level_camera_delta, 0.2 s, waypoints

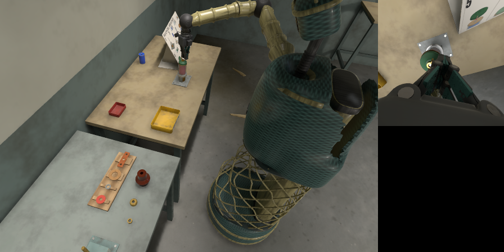R 15 827 1381, 0 100 0, 78 0 63, 0. Base. Camera 1014, 4 74 67, 100 -5 0

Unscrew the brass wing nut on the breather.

R467500506500501500501 B500500499
